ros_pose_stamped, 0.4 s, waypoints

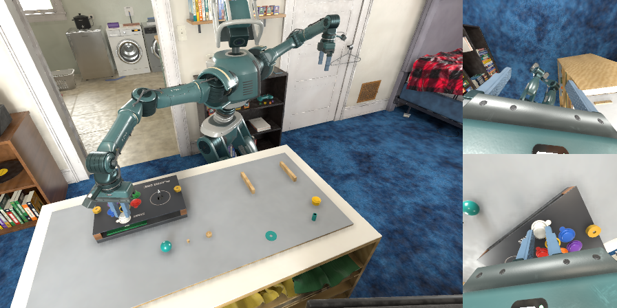R 62 -796 950, 1 0 -100, -88 -47 0, 23. L 370 347 1169, 0 0 -100, 50 -86 0, 110. Base. Camera 662 -1070 1573, -43 69 -58, 85 52 -2
right_pose: {position: {x: 0.0617, y: -0.7957, z: 0.9502}, orientation: {x: -0.857, y: 0.516, z: -0.003, w: 0.000}}
right_gripper: {position: 0.0231}
left_pose: {position: {x: 0.3702, y: 0.3466, z: 1.1695}, orientation: {x: 0.966, y: 0.260, z: 0.000, w: 0.002}}
left_gripper: {position: 0.1100}
base: {forward: 0.0000, left: 0.0000, turn_left: 0.000}

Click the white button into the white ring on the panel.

right_pose: {position: {x: 0.0617, y: -0.7958, z: 0.9399}, orientation: {x: -0.857, y: 0.516, z: -0.002, w: 0.000}}
right_gripper: {position: 0.0000}
base: {forward: 0.0000, left: 0.0002, turn_left: 0.000}
